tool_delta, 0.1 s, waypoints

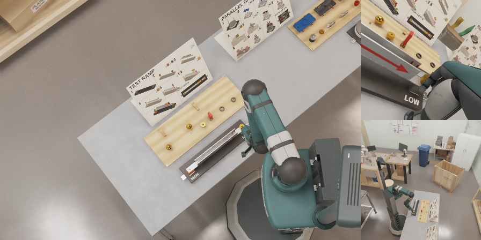R 158 2295 667, 0 100 0, -36 0 93, 28, tips 15 16 124, 14 75 125, 7 44 74. Base. Camera 2363, -7 95 32, 100 8 0

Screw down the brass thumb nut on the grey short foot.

R512504500500500501498t500500500i500499500m499500500 B500500500
